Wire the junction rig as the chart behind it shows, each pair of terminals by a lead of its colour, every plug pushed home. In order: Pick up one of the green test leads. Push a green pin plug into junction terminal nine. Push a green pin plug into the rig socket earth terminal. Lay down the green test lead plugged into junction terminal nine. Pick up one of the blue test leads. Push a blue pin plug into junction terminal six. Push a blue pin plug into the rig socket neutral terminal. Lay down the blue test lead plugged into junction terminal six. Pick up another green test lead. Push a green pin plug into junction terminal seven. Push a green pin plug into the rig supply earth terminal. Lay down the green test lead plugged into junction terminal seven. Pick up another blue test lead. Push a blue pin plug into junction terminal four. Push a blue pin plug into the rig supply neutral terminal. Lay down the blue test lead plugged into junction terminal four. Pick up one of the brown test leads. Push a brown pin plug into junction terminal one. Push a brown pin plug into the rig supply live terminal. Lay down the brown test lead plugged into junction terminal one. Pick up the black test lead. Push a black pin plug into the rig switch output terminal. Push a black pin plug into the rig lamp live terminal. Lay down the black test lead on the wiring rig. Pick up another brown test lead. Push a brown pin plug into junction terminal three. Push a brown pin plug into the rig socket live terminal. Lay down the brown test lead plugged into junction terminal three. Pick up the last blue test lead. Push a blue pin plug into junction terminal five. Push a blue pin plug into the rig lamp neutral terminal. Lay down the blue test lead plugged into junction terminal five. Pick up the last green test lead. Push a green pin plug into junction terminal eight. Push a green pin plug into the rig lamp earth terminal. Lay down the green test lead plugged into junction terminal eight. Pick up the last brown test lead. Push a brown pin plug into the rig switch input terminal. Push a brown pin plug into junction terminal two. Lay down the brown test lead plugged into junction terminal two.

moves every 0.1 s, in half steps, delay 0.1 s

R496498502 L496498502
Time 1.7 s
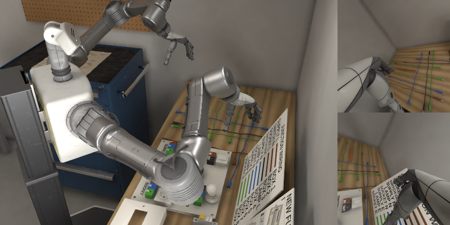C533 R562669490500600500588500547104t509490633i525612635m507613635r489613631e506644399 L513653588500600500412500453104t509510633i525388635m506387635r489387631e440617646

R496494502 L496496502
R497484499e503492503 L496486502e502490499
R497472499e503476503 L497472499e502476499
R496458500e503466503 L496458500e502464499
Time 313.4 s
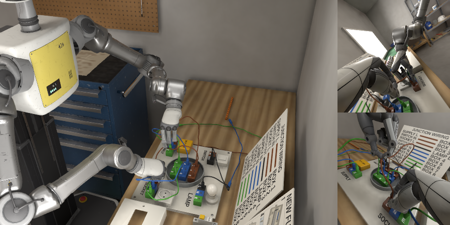C533 R486722480502594534600497502001t516537634i518561636m507548570r489546562e388681409 L497700497495594466514534593000t519454623i519442624m507452567r489454560e479675619

Rt500502500i500498500m500500499r500500501 Lt502483491
R498494501t500500501i500500501r500501499 L497498499t502483492
R498486494t500499500i500501500 L482498494502500499500t502483492
R499476487 L463498485504500500500t502483492
R499452477t500499499i500501499 L437500475508500499500t502483491
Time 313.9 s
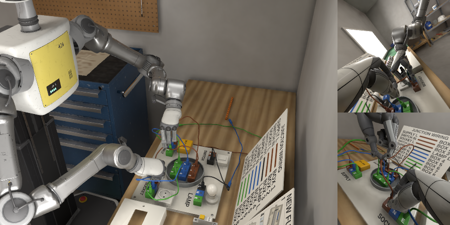C533 R486720479502594534600497502003t516536635i517562636m507548569r489546562e388680408 L495700496495594467514533593000t519454624i519442624m507452567r489454560e478676618

R497428467t499497500i499505500m500500502r500499503 L416500466512500497500t502483491
R492410462501500502500t499494500i499508500m500499505r500498505 L406502462514500496500t502483492
R491402463t499494500i499508500r500499506e511426450 L405508460514500498500t502483492
R486402462502498504500r500499505 L415530464513500499500t502483492
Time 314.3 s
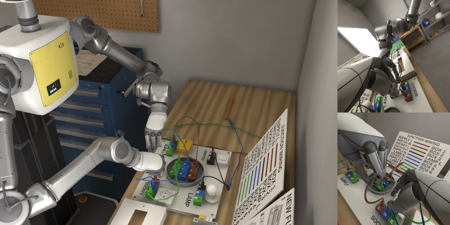C533 R485705472502594535600497502010t515532634i517568636m507547573r489545565e389669399 L478700489496597475514525596000t519454624i519442624m507452567r489454560e476683607

R482404462t500499500m500498504r500499504 L427554472508500499500t502483491
R477414462m499499504r500499503 L444574480506500499500t502483491
R479424466501500502500 L460580487506500499500t502483492
R483444475m500500502r500500501 L475566491t502483492
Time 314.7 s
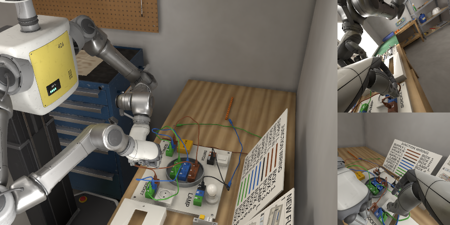C533 R482687464501594535600499502013t515529634i516572636m507546577r489544570e386653390 L465713484497598482514519597000t519454623i519442624m507452567r489454560e467691601

R489464485501498502500m500501502 L483546496t502483492
R493482494 L491524499t502483491
Lt502483491
Rm500501501 Lt502483492
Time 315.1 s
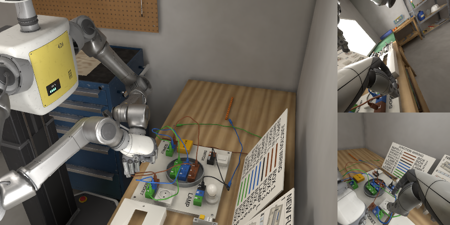C533 R480680461499593536600500503013t515530634i516572636m507547579r489544571e385649388 L462721482497598483514517597000t519454623i519442624m507452567r489454560e464694601

L497498503t502483492
Lt502483492
Lt502483491
Lt502483491
Lt502483492
R500498504 Lt502483492
Lt502483492
Lt502483492
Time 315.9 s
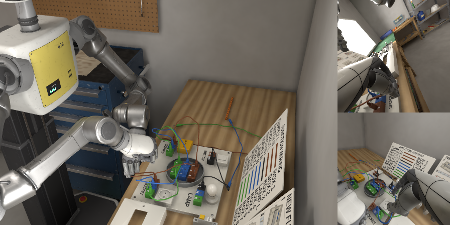C533 R480680461499593536600500503014t515530634i516572636m507547580r489544571e385649388 L462721482497598483514517597000t519454624i519442624m507452567r489454560e464694601

Lt502483492
Lt502485493i503514492m500500501
Lt499500503i500499503m500499503r500501503
L499496503t495525510i498478509m500501510r500501507
Lt493537509i497468509m500501507r500500508
Lt494538505i498469506r500501506
Lt495530499m500500505r500502505
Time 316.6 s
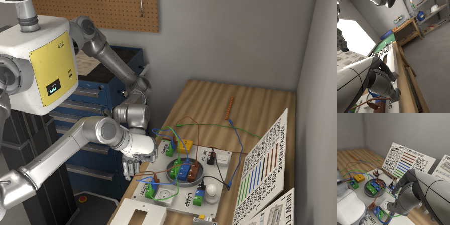C533 R480680461499593536600500503014t515530634i516572636m507547580r489544571e385649388 L462721482497598483514518597031t513481634i517417634m507453576r489455568e464694601

Lt498518496
L497500503500500500500
hold
L498498505t500503499
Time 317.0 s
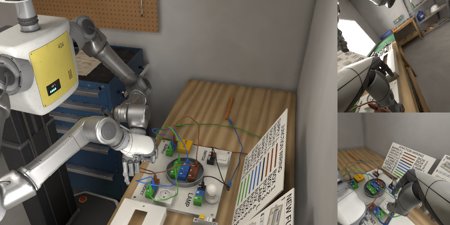C533 R480680461499593536600500503014t515530634i516572636m507547580r489544571e385649388 L462721482497598483515517597055t511500631i516406635m507453580r489457572e465693600

L498494505
L500492504
L500490504
L502484506
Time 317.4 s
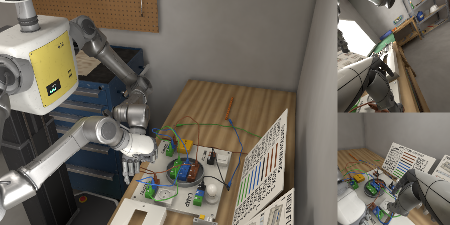C533 R480680461499593536600500503014t515530634i516572636m507547580r489544571e385649388 L462720482497598483515517597055t511500630i516406635m507453580r489457572e465693600

L504478505
L507474506t500501500
L509470505t501495502
L510468504t501491503
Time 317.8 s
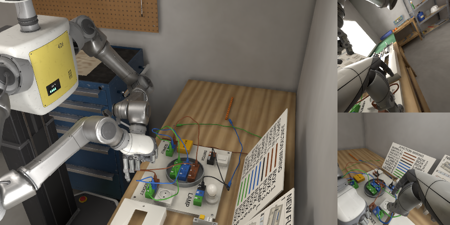C533 R480680461499593536600500503014t515530634i516572636m507547580r489544571e385649388 L464716483497598483514517597057t510502630i516406635m507453580r489457572e468691600

L510464502t501492503
L510464504e517488493
L510462504
L510462504t500499500
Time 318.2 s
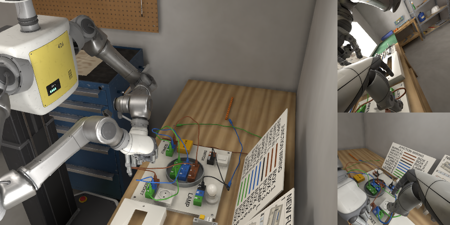C533 R480680461499593536600500503014t515530634i516572636m507547580r489544571e385649388 L466709483497598483514517597048t511493634i516406635m507453580r489457572e471689600

L510462502
L505466502
L499470503
L497478503
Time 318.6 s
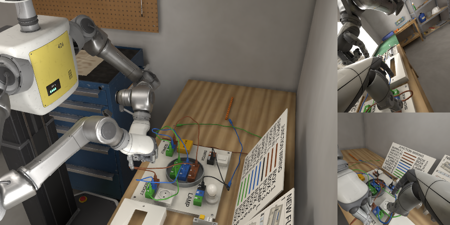C533 R480680461499593536600500503014t515530634i516572636m507547580r489544571e385649388 L468702483497598483514518597047t512493634i516406635m507453580r489457572e475686598

L499486503
hold
L499496503
hold
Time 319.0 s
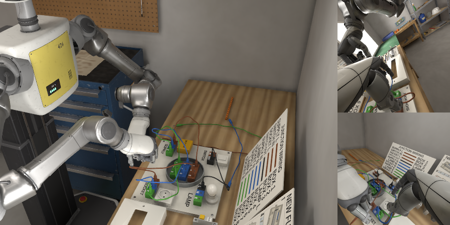C533 R480680461499593536600500503014t515530634i516572636m507547580r489544571e385649388 L468699484497598483514517597047t512493634i516406635m507453580r489457572e476685598

hold
L510482509500494500500t501497497i500503497
L526464519503486501500t502494494i500506494
L548450532507478506500t502492491i499508491
L568446543508472509500t502491492i500509492
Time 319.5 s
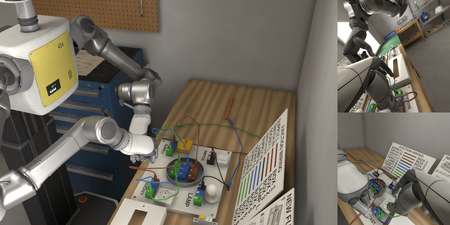C533 R480680461499593536600500503014t515530634i516572636m507547580r489544571e385649388 L471695486497599484508516598039t513487629i517412630m507453580r489457572e478682600

L579452549511468511500t502490495i501509495
L585464553513468510500t501491498i501510498
L589478556513466510500t501494499i501510499
L590488557512466508500i501510500
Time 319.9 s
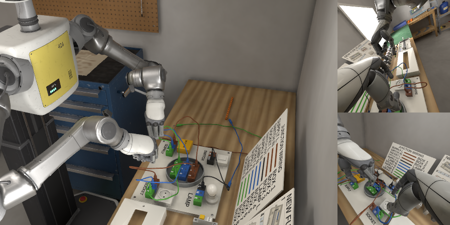C533 R480680461499593536600500503014t515530634i516572636m507547580r489544571e385649388 L488686496492599491484508598022t515476623i517424624m507453580r489457572e484674606

L590496557511464506500t501497500i501505500
L590500557510464502500t501496500i501504500
L589502560509464501500t501496500e498490527
L589504560508464499500t501495500i500502500
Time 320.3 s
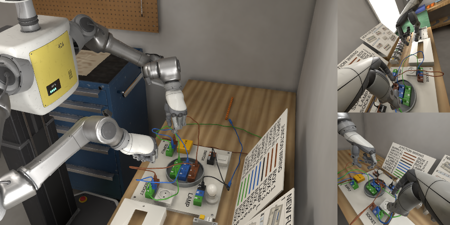C533 R480680461499593536600500503014t515530634i516572636m507547580r489544571e385649388 L507685508490599496460500591014t516472622i518432624m507453580r489457572e485670613

L588502558506464499500t501495500
L588502558506462498500t500498499i500502499
L588502558505462496500t500494498i501507497m500500498r500499498
L586504559505464496500t500498500i500501500m499500500r500500499
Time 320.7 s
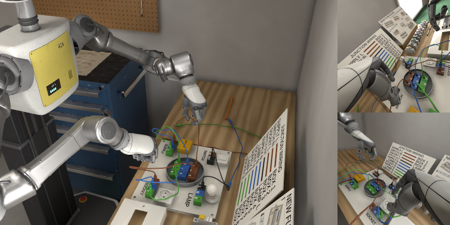C533 R480680461499593536600500503014t515530634i516572636m507547580r489544571e385649388 L526686520491600497437496577008t517467622i519434623m507453580r489457572e484668618

L586504559505464496500t500494499i500504499m500500499r500500498
L588506558505462496500t500501501i499496502m500500501r500500501
L587512556505462496500
L584520554505462496500
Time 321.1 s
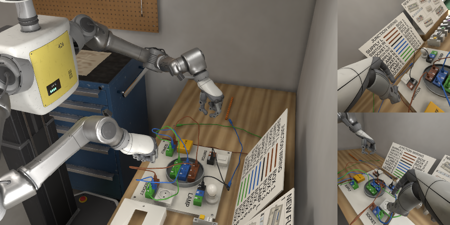C533 R480680461499593536600500503014t515530634i516572636m507547580r489544571e385649388 L545688532493600498419495558004t517464622i519435623m507453579r489456571e485666619

L578532551505464496500i500499500
L574544547504464494500
L569558545504464494500
L563570541504464494500
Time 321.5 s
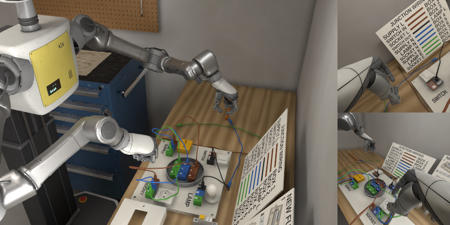C533 R480680461499593535600500503014t515530634i516572636m507547580r489544571e385649388 L562695543495600499406495534006t517465622i518433624m507453580r489456571e485668617

L556582535501464493500
L547590530501466493500
L541592526501470493500
L536586524502472495500
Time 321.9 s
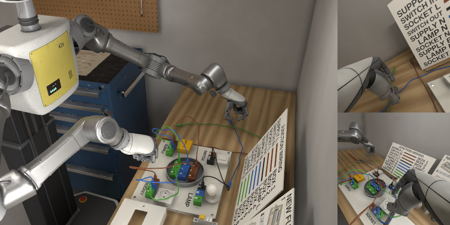C533 R480680461499593535600500503014t515530634i516572636m507547580r489544571e385649388 L574712550498600499401498510006t517465622i518433624m507453580r489456571e483674611

L527566517502480495500
L517542510503488497500
L506520504501494497500
hold
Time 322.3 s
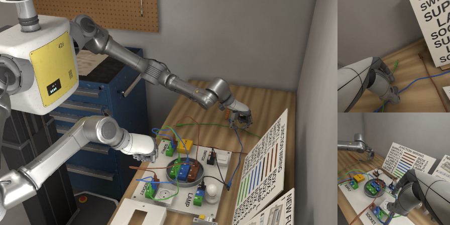C533 R480680461499593535600500503014t515530634i516572636m507547580r489544571e385649388 L579725553499600500400499497006t517465622i518433624m507453580r489456571e482677605

hold
hold
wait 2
L499498498
hold
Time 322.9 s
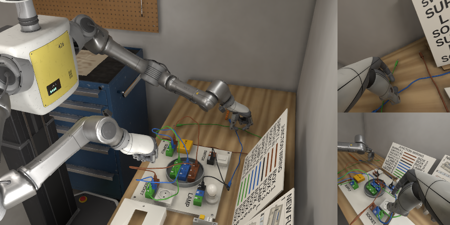C533 R480680461499593536600500503014t515530634i516572636m507547580r489544571e385649388 L579725553500600500400500496006t517465622i518433624m507453580r489456571e482677605

hold
hold
L497518497500502500500e503498492
L497538493e500504485
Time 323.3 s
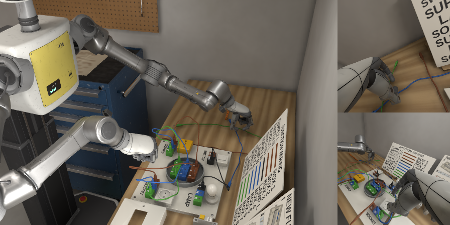C533 R480680461499593536600500503014t515530634i516572636m507547580r489544571e385649388 L579726553500600500400500497006t517465622i518433624m507453580r489456571e482677605

R498500501 L496550491500502500500
L496552491500502500500
L498540494
L497524499
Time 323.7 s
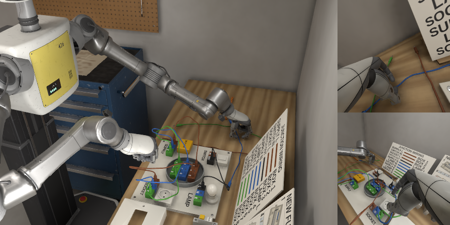C533 R480680461499593536600500503014t515530634i516572636m507547580r489544571e385649388 L579737551499600500400499498006t517465622i518433624m507453580r489456571e481679601

L498510501
hold
hold
hold
Lt501497500i500502501
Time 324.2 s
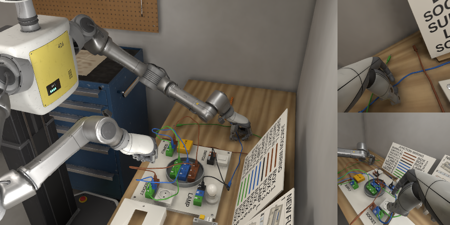C533 R480680461499593536600500503014t515530634i516572636m507547580r489544571e385649388 L579738551500600500400500498006t517465622i519433623m507453580r489456571e480679601

Lt501495500i500504501
L496504502
Lt501495500i501505500
Lt501495500i501505500
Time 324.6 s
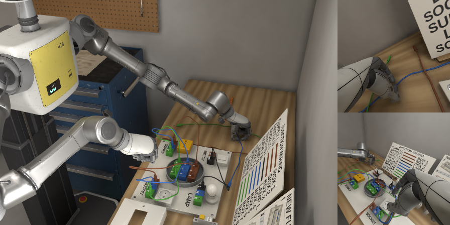C533 R480680461499593536600500503014t515530634i516572636m507547580r489544571e385649388 L580737551500600500400500498000t518460622i519437623m507453580r489456571e480679601

Lt501495500
Lt501495500i500504501
Lt501496500i500503501
Lt501495500i500504501
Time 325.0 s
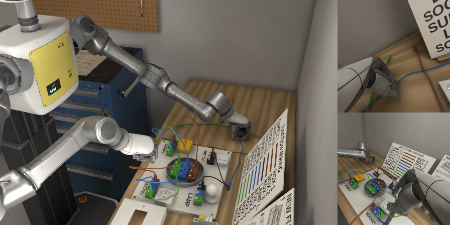C533 R480680461499593536600500503014t515530634i516572636m507547580r489544571e385649388 L580737551500600500400500498000t519455623i520442624m507453580r489456571e480679601

Lt501495500i500504500
Li501505499
Lt501493497i501506497m500500499r500500499
Lt501487494i502512494m500500497r500500497
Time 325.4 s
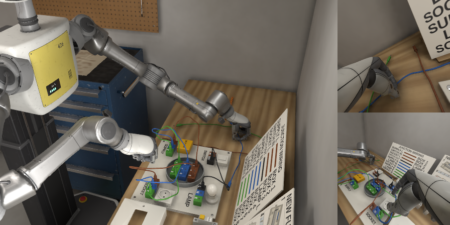C533 R480680461499593536600500503014t515530634i516572636m507547580r489544571e385649388 L580737551500600500400500498000t519454624i520442625m507453580r489456571e480679601

Lt502483491i503516490m500500496
Lt502483491i503516491r500500497
Lt502483492m500500497r500500497
Lt502483492m500500497r500500497
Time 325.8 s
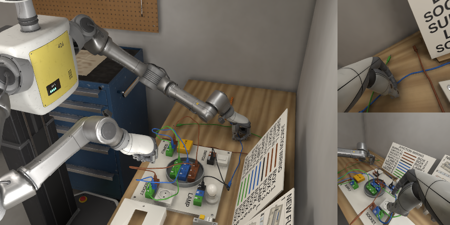C533 R480680461499593536600500503014t515530634i516572636m507547580r489544571e385649388 L580737551500600500400500498000t519454623i520442624m507453575r489456567e480679601

Lt502483492m500500497r500500497
Lt502483492m500500497r500499497
L496504502t502483492m500500497r500499497
Lt502483492m500500497r500499497
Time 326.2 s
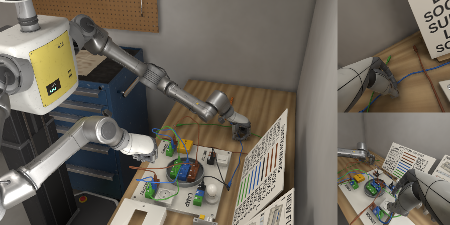C533 R480680461499593536600500503014t515530634i516572636m507547580r489544571e385649388 L580737551500600500400500498000t519453623i520442624m507453571r489455563e480679601

Lt502484492m500500497
Lt502484492m500499497r500499498
Lt502484492
Lt502484492r500499499
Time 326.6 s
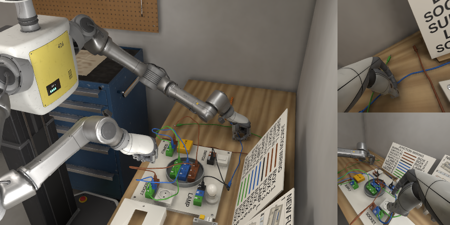C533 R480680461499593536600500503014t515530634i516572636m507547580r489544571e385649388 L580737551500600500400500498000t519453623i520442624m507452568r489454560e480679601

L496500502t502484492
L496492502t502484492
L496480502t502484492
L498462501t502483491
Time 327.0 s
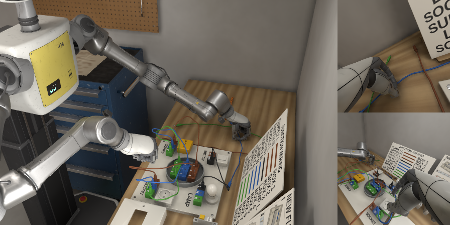C533 R480680461499593536600500503014t515530634i516572636m507547580r489544571e385649388 L579736551500600500400500498000t519453623i520442625m507452568r489454560e481679602

L500446511499506498500t502483491
L506434530501514497500t502483491
L513426551500520496500t502484491
L518418564499526492500t502484491e512456575
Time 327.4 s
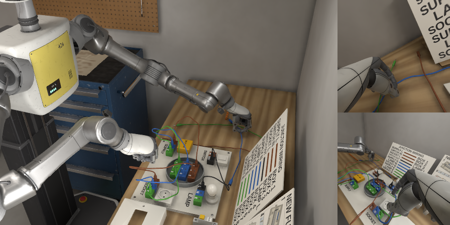C533 R480680461499593536600500503014t515530634i516572636m507547580r489544571e385649388 L581723556502600500400502507000t519453623i520442625m507452568r489454560e482675610

L520414572500530489500t502483491
L521412574500532489500t502483491
L521412574500534489500t502483491
L520410572499534487500t502484491
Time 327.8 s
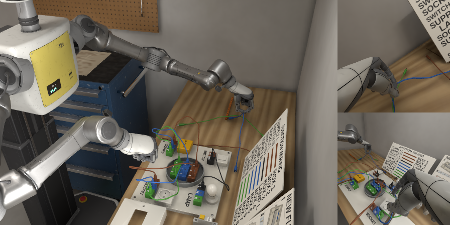C533 R480680461499593536600500503014t515530634i516572636m507547580r489544571e385649388 L586706571510600499405510529000t519453623i520442625m507452568r489454560e483664627

L516406563499534487500t502484491
L511400552500536489500t502484491
L508392534500536489500t502483491
L503386518498536490500t502483491
